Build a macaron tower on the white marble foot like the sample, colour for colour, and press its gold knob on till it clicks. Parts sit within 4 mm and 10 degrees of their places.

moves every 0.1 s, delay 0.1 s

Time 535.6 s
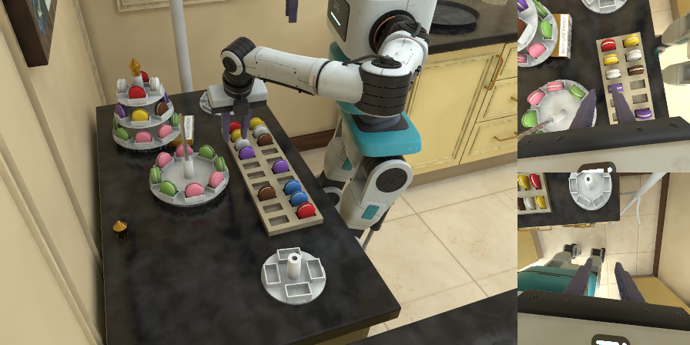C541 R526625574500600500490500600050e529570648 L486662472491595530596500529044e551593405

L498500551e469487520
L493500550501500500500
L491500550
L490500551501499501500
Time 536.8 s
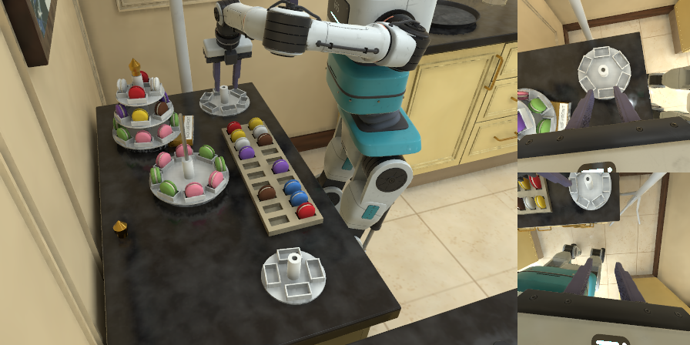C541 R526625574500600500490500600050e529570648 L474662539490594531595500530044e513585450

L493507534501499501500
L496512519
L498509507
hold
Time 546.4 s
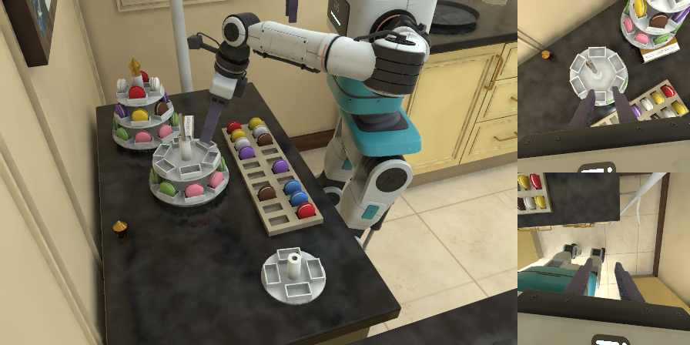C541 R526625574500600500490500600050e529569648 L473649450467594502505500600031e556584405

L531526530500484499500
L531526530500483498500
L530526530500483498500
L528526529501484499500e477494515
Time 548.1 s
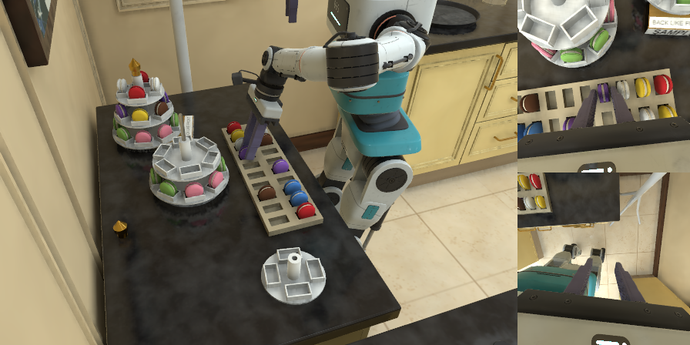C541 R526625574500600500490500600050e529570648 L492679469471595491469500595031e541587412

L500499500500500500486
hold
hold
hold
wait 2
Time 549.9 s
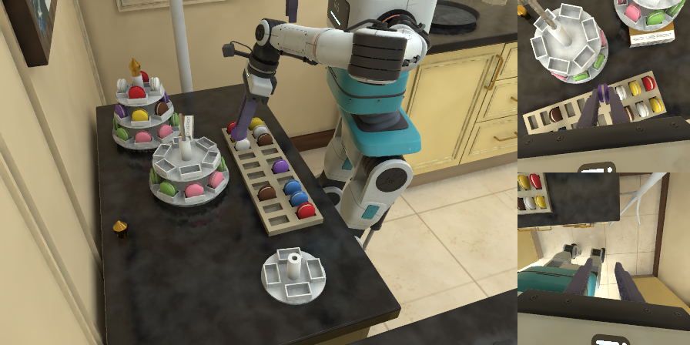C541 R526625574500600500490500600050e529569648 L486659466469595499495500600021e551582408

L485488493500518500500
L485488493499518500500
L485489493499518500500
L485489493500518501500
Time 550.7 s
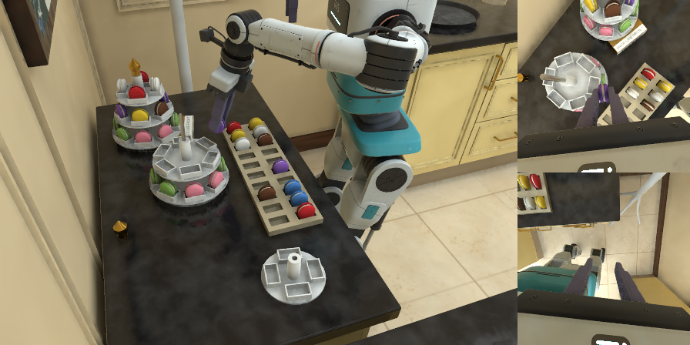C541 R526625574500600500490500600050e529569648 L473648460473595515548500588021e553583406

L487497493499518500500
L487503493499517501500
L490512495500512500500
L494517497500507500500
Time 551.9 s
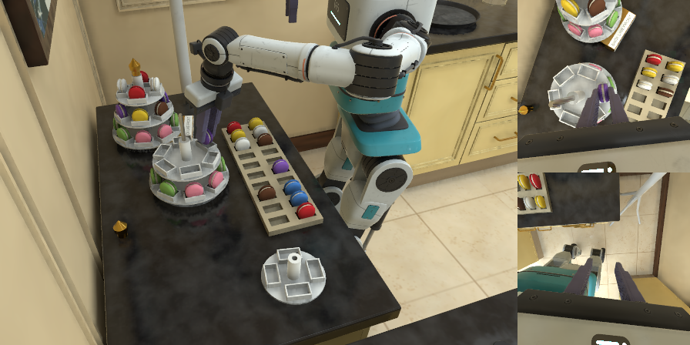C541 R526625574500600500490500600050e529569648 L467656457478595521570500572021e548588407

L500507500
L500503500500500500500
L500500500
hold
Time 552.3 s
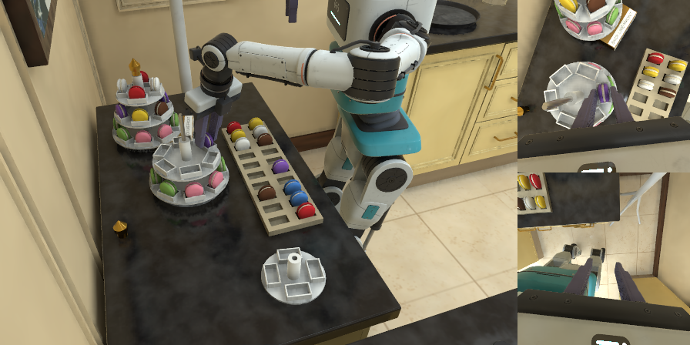C541 R526625574500600500490500600050e529569648 L467658457478595522570500572031e548589407

hold
hold
L500490501
L501480503500498500500e502490502
L507476510500493500500
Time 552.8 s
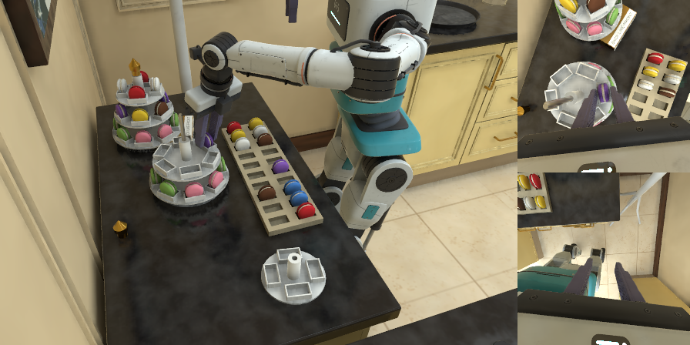C541 R526625574500600500490500600050e529570648 L467655457478595522569500572031e549587407

L512478519500489500500
L515487525500485500500
L517499527500483500500
L518506527500483500500
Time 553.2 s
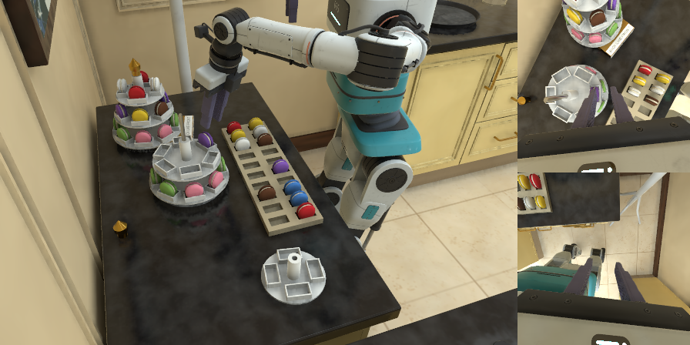C541 R526625574500600500490500600050e529570648 L473648466474595517555500584031e549582408

L517507527500483500500
L517509527500483500500
L517511526500482500500e487486513
L517512526501482500500e484485517
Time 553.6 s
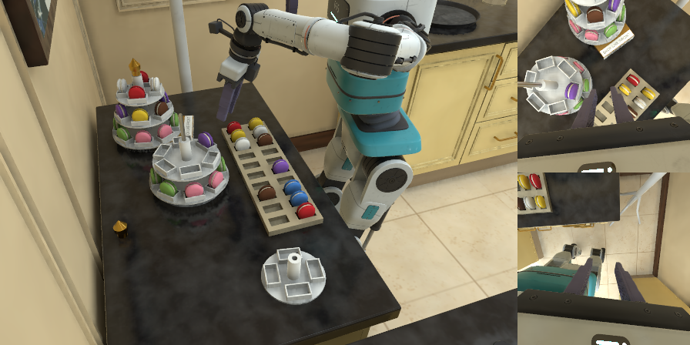C541 R526625574500600500490500600050e529570648 L480652478470595509531501595031e545577413

L517513526501483500500
L518514526500483499500
L518514526500482499500
L517513526501482500500
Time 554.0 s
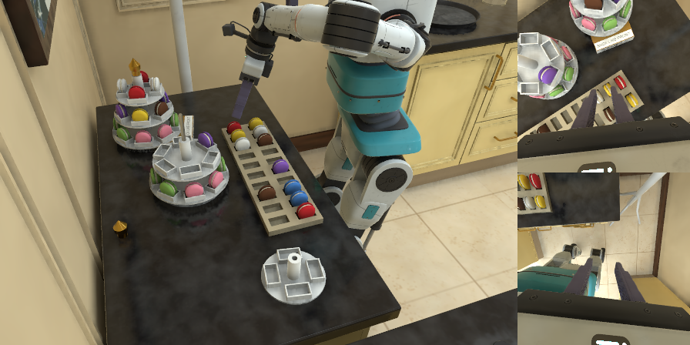C541 R526625574500600500490500600050e529569648 L488658489469595501505501600031e535572423

L517514526501482500500
L517514525500483500500
L517515524500484500500e478495538
L512517518501488500500e484498530
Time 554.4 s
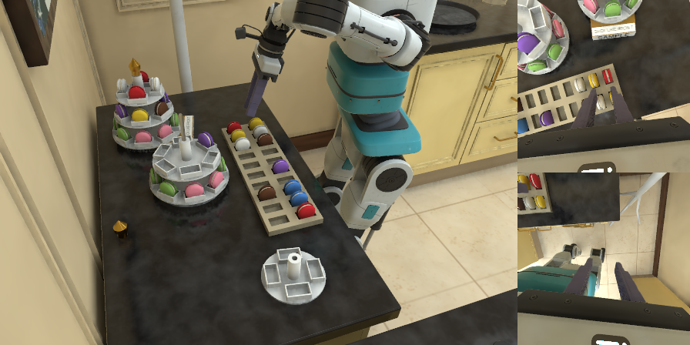C541 R526625574500600500490500600050e529569648 L495664500470595493479501598031e524569439

L507517511501493500500e488505519
L503511505500497500500
L501504501500499500500
hold
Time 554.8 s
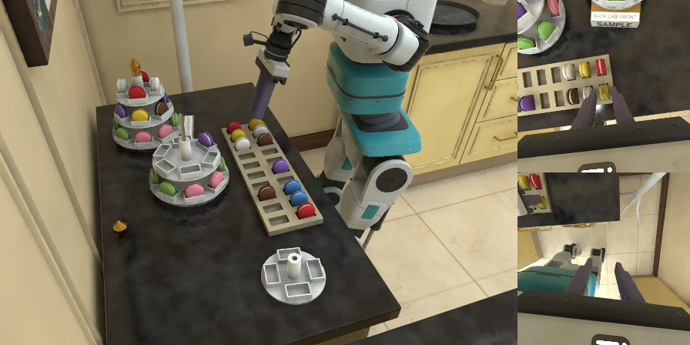C541 R526625574500600500490500600050e529570648 L498670505470595490469501595031e521571445

hold
L500509499
L500518499
L501521500
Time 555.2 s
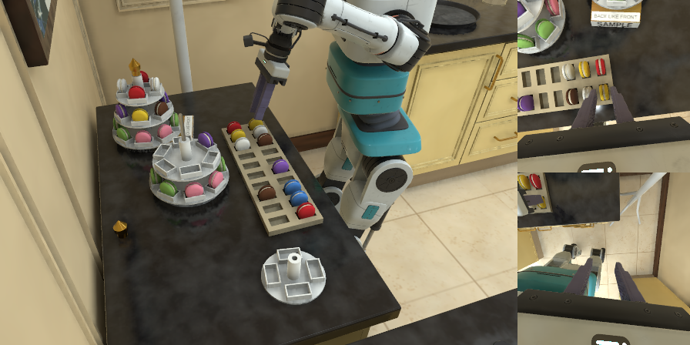C541 R526625574500600500490500600050e529570648 L498671504470595490469500595031e520571445

L500518500
L500510500501500500500
L500503500
hold
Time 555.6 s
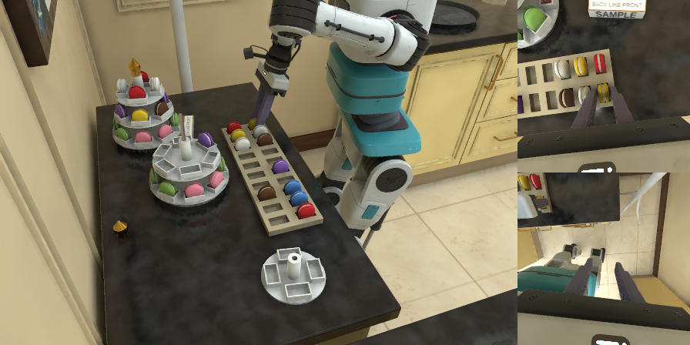C541 R526625574500600500490500600050e529570648 L498678504470595491469500595031e517576446

L500500500500500500486
hold
hold
hold
hold
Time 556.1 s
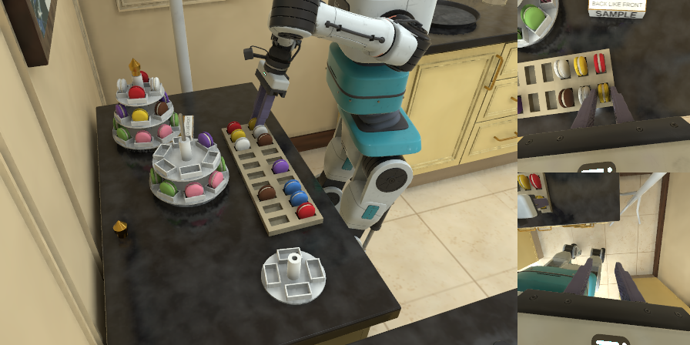C541 R526625574500600500490500600050e529570648 L498678504471595491469499595021e518576445

hold
hold
L500500500500500500494
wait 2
L500489500
L500477499
L496466496e515480489
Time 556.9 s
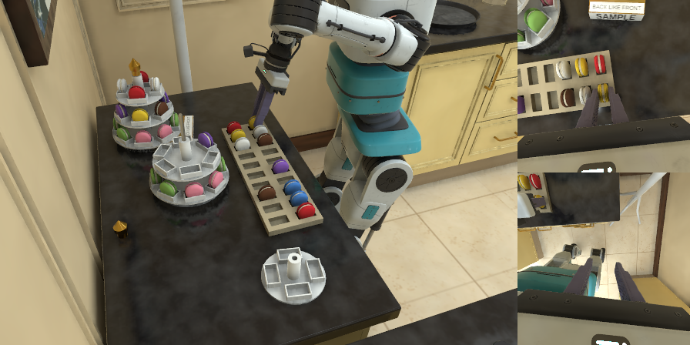C541 R526625574500600500490500600050e529570648 L498674504470595491469499595021e519574444

L490462490
L480465481
L471473473
L465477468499501500500
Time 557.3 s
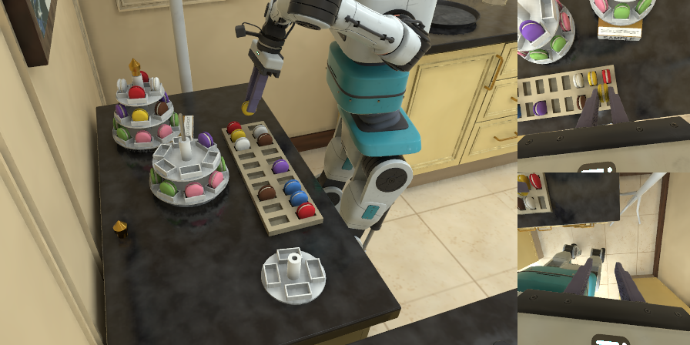C541 R526625574500600500490500600050e529570648 L490659496471595491469499595021e528568434

L464479466499501500500
L464480466
L464480466e511502486
L464480466499501501500e509501490
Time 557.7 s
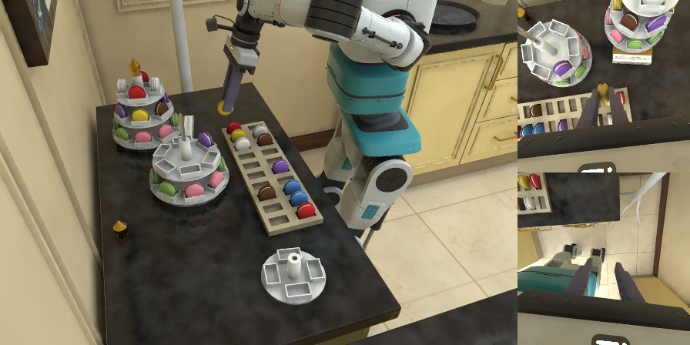C541 R526625574500600500490500600050e529569648 L474650481471595491470500596021e534570426

L465480467e506502493
L464482467e502504495
L465488468e499505498
L470504472500501501500
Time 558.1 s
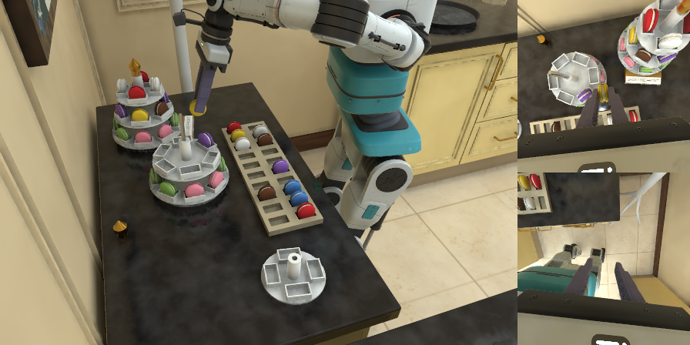C541 R526625574500600500490500600050e529570648 L459642467471595491471500596021e535572423

L477519479
L487525487
L495524495
L499514500
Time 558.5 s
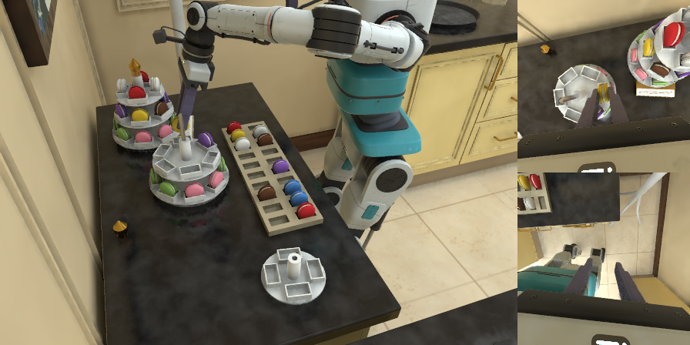C541 R526625574500600500490500600050e529570648 L452652460470595492472500596021e533577422

L500505501
hold
hold
L500505500
L501510500499500499500
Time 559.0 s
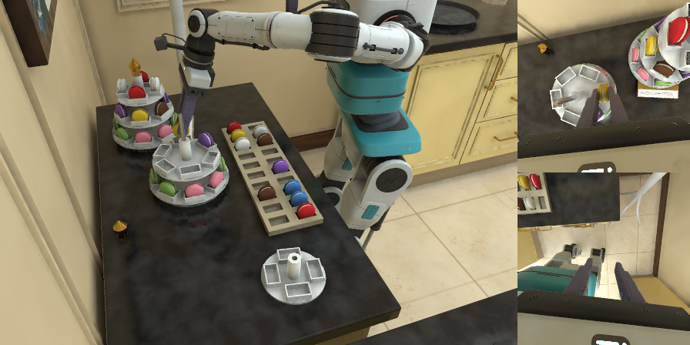C541 R526625574500600500490500600050e529570648 L452653461470595492472500596021e533578422

L501513500
L500512500500500500510
L500507500
hold
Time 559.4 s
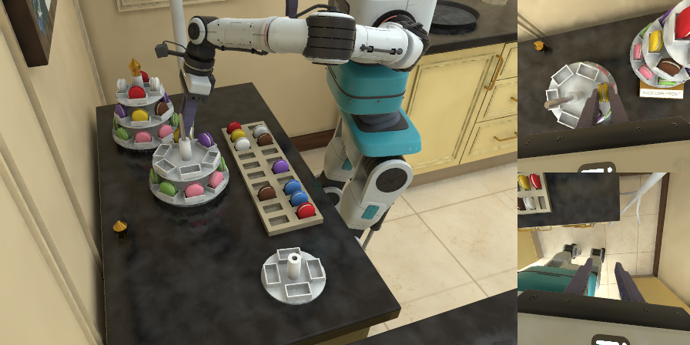C541 R526625574500600500490500600050e529570648 L452658461471595491472501596021e531580422

hold
hold
hold
L500491500
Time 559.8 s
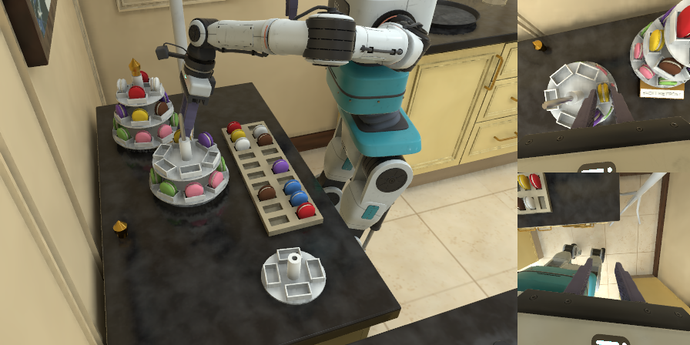C541 R526625574500600500490500600050e529570648 L452658461470595491472500596031e531580422

L501481503
L506476512
L512477523e501484508
L519488532500499500500e499485510
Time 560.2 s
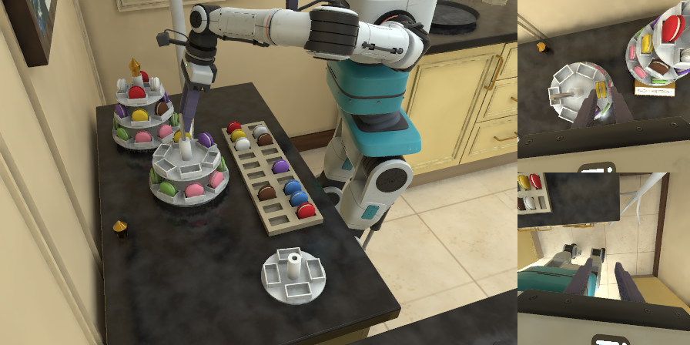C541 R526625574500600500490500600050e529570648 L455649466470595491472500596031e532575424

L526503535e497490510
L530513533
L533518528500499500500
L535522523
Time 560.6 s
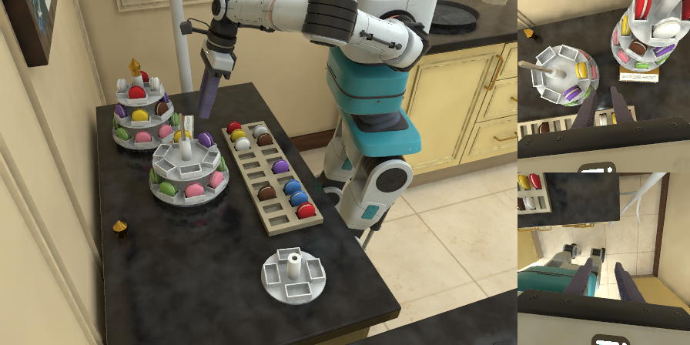C541 R526625574500600500490500600050e529570648 L465652479470595491471500596031e531572427

L536524520
L535526518501499499500
L533526516
L523524510e493503507
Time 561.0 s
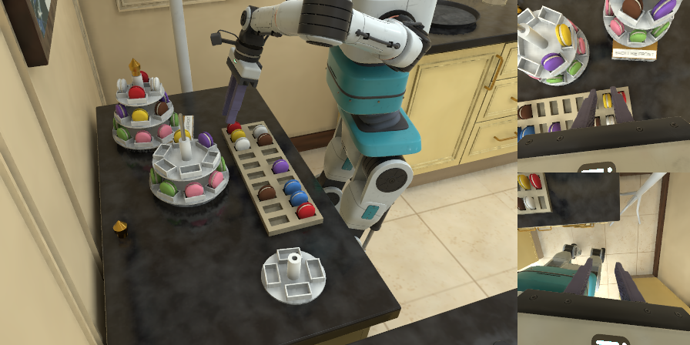C541 R526625574500600500490500600050e529570648 L483664488470595490469500595031e529574429

L512520505
L504511502500500500500
hold
hold
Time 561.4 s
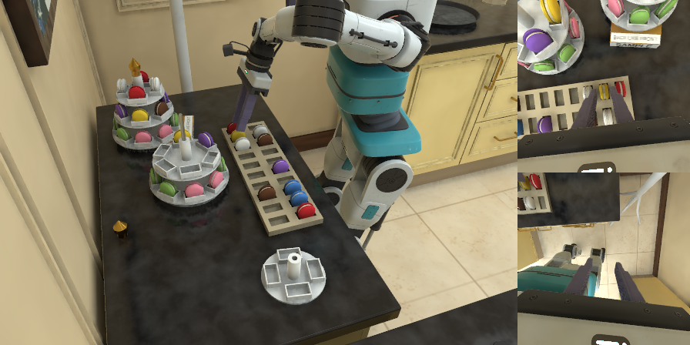C541 R526625574500600500490500600050e529570648 L486669490470595490469500595031e527574431

hold
L499509500
L499518500
L499521499
L500518499
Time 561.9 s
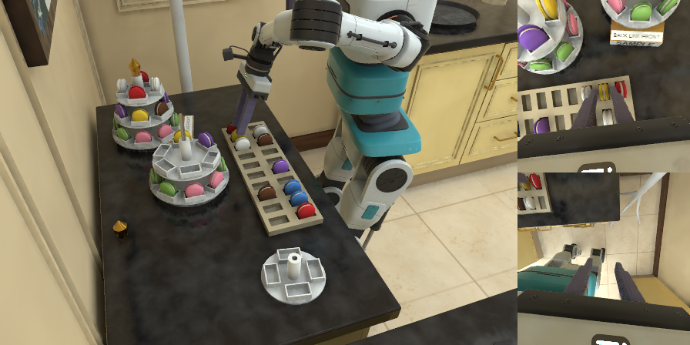C541 R526625574500600500490500600050e529570648 L485674490470595490469500595031e525578431

L500511500
hold
hold
L501499500501500499486
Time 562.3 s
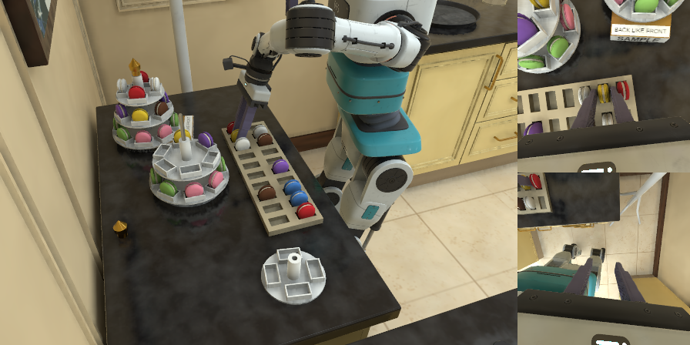C541 R526625574500600500490500600050e529570648 L485678489470595490469500595031e524580432

hold
L500500500500500500500
hold
hold
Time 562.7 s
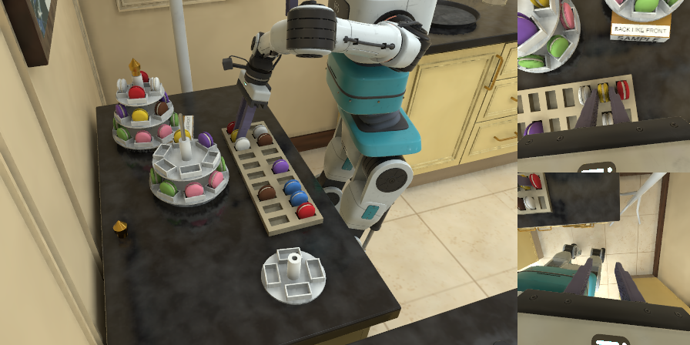C541 R526625574500600500490500600050e529570648 L486678489471595491469500595021e524580431

hold
L500500500500500500494
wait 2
L500490500
L499478499
L499468496e513482493
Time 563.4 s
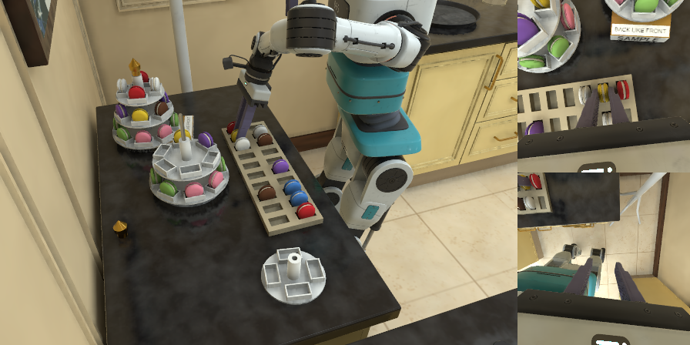C541 R526625574500600500490500600050e529570648 L485675489471595491469500595021e526577430

L498462489
L495463478
L491468466
L489472460500501500500
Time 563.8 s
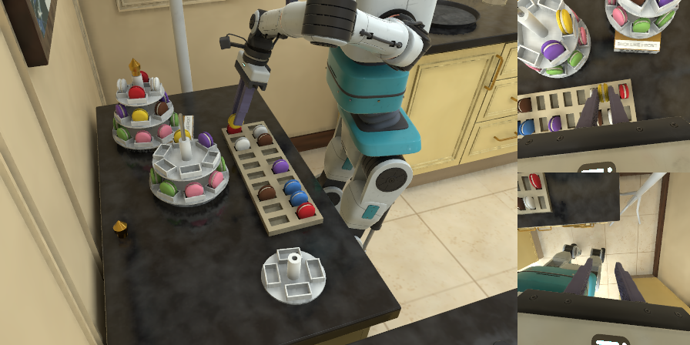C541 R526625574500600500490500600050e529569648 L484660482471595491469500595021e536572422

L489475458
L490475457e528503479
L489475457499500500500e526502483
L488476457
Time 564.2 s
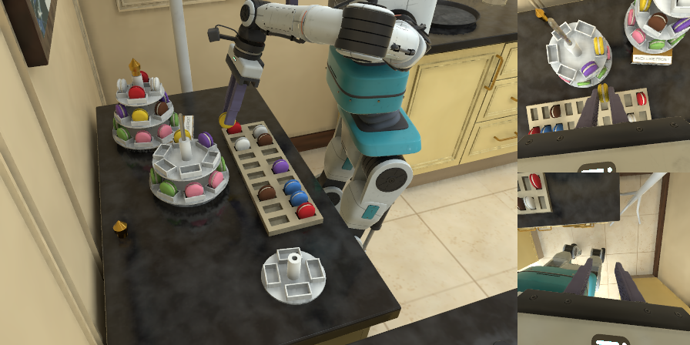C541 R526625574500600500490500600050e529570648 L479648464471595492471499596021e549574412

L486478456499500500500
L482480457499501500500
L478485459
L473495462
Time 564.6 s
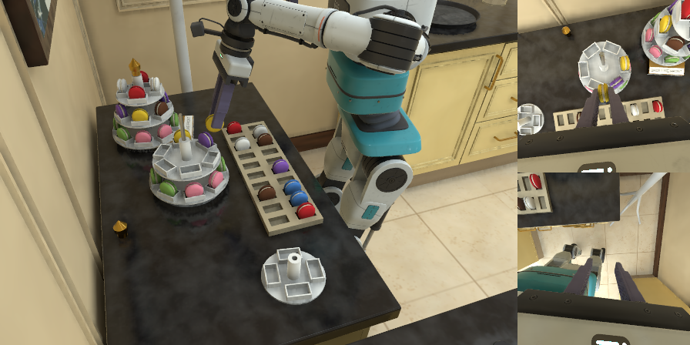C541 R526625574500600500490500600050e529570648 L472639445471595492472500596021e554577408

L471507467499500501500
L477521477e492507501
L486531487e494507500
L493530494
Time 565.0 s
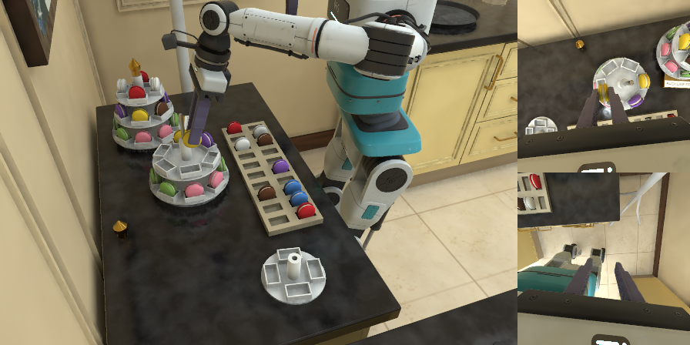C541 R526625574500600500490500600050e529569648 L462644432471595491472500596021e551580408

L497525498
L500514500
L500504500
L500500501
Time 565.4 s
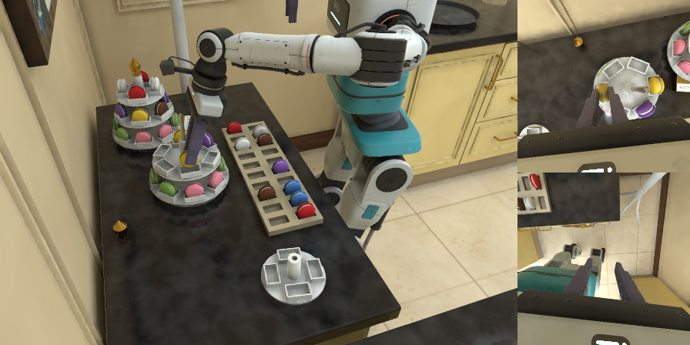C541 R526625574500600500490500600050e529569648 L461653431470595491472500596021e550582408

hold
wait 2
L500504499500501500500
L500509499
L500513499
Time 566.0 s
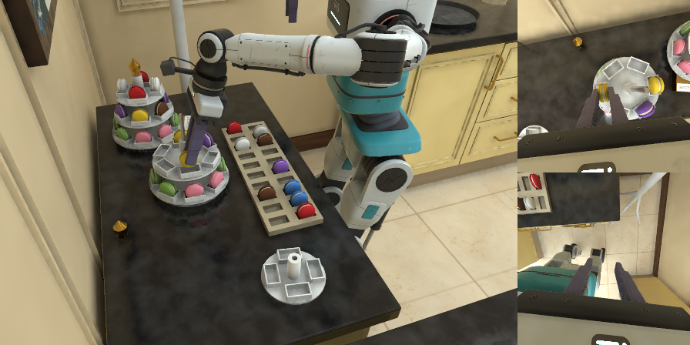C541 R526625574500600500490500600050e529569648 L461654431470595491473500596021e550583408

L500512499501500500510
L500507500
L500502500
hold
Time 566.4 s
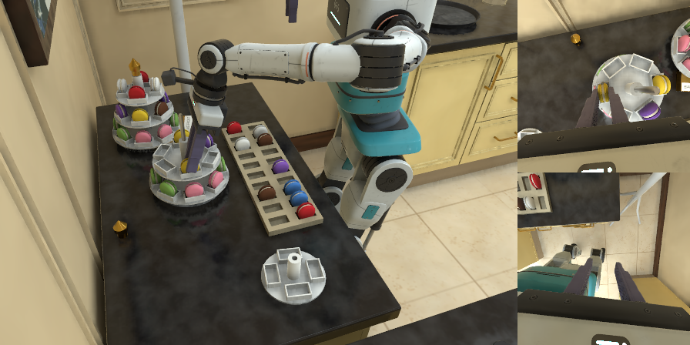C541 R526625574500600500490500600050e529569648 L461658431470595492473499596025e550584407

hold
hold
L500491500
L503481499
L512476494
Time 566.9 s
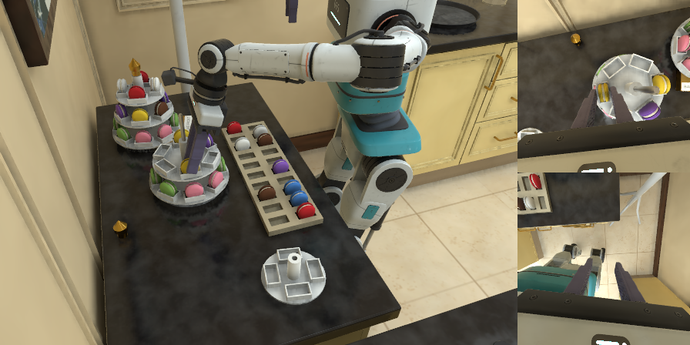C541 R526625574500600500490500600050e529569648 L461655431470595492473499596031e551583407

L524478490
L535489488500499500500
L542503489
L544513493500499499500
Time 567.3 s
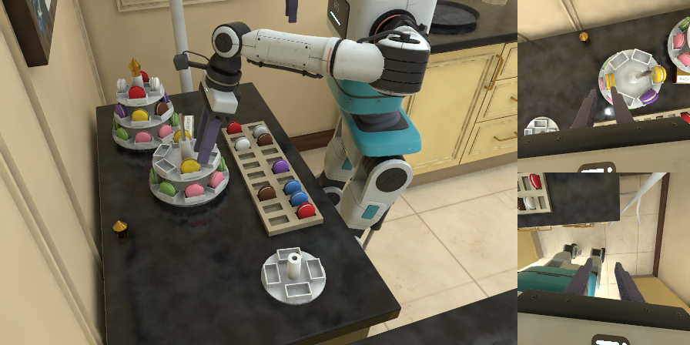C541 R526625574500600500490500600050e529570648 L473649426470595492472499596031e564587401

L544518498500499499500
L542522503
L541525507499499499500
L539526509
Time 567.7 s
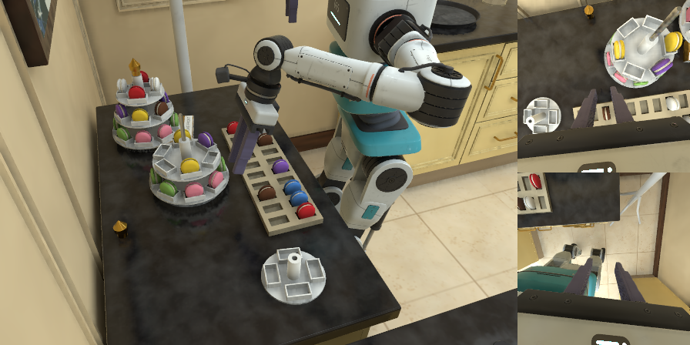C541 R526625574500600500490500600050e529570648 L492657426469595491471500596031e580599397

L535526509500499499500
L524524506
L512520503
L504512501
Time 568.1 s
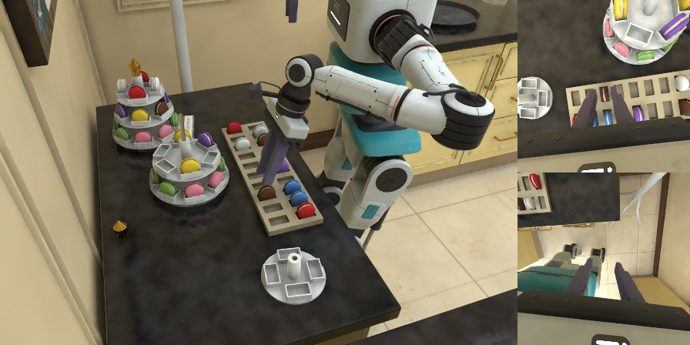C541 R526625574500600500490500600050e529570648 L504666429470595490470500595031e588606396

hold
hold
hold
L500509500500499500500
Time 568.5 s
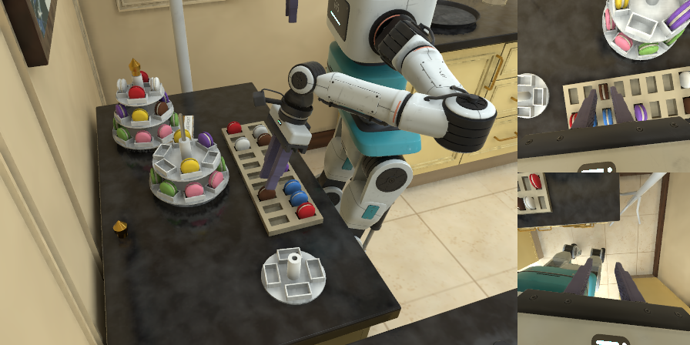C541 R526625574500600500490500600050e529569648 L505669430471595490470500595031e589607396

L500518499
L500521499
L499518499501500500500
L499511500
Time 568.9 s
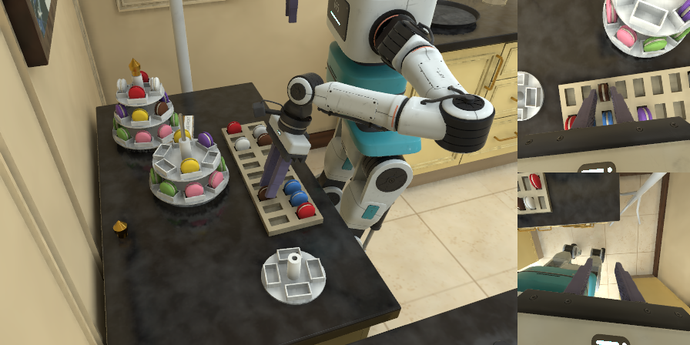C541 R526625574500600500490500600050e529569648 L505678429471595491469500595031e588607396

L500503500
hold
L500499500500500500486
hold
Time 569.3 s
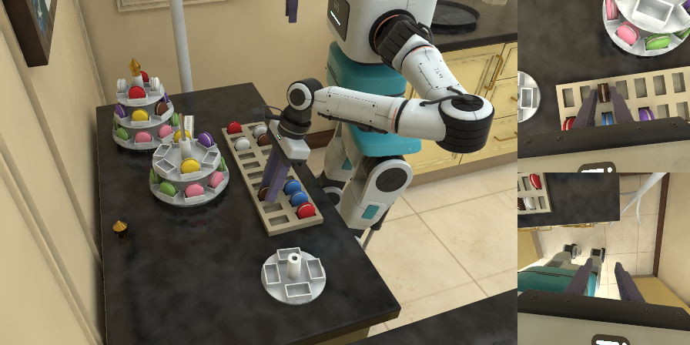C541 R526625574500600500490500600050e529569648 L505678429471595491469500595031e588607396

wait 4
L500500500500500500494
hold
hold
L500489500
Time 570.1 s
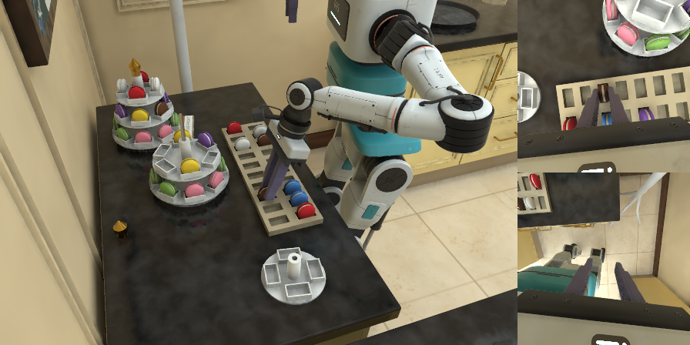C541 R526625574500600500490500600050e529569648 L505678429471595491469500595021e588607396

L499477500
L495467500500498500500
L488462499500495500500
L474464497500490500500
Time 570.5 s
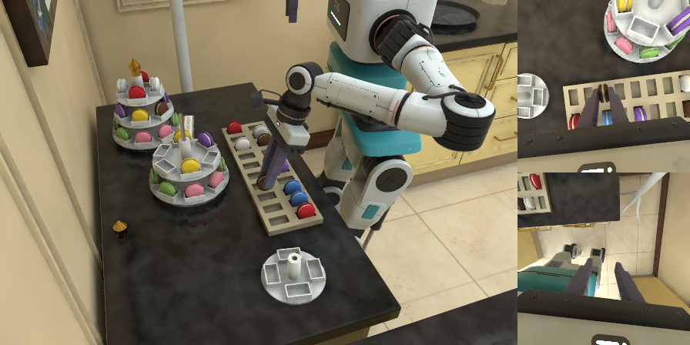C541 R526625574500600500490500600050e529569648 L502665429471595490466499594021e586604396

L461471496500486500500
L455475496499484500500
L454477496499483500500
L454477495500483501500
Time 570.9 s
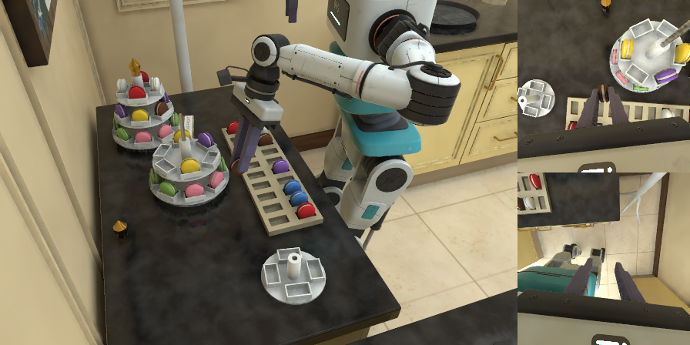C541 R526625574500600500490500600050e529569648 L484653427475595483445500583021e565591400

L453477495500483501500
L453477496499483501500
L454478498499483501500
L456480503499482501500
